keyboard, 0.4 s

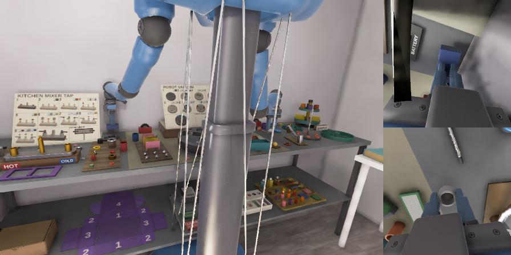R 558 353 1308, 1 100 1, 98 -1 20, 33. L -502 343 1248, 0 100 -1, -45 1 89, 9. Base. Camera 422, 1 28 96, 100 -4 0

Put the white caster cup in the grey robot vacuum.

R> d1 r64 w1 i6 l5 x11 L> d33 r66 s23 i2 e9 j1 x9
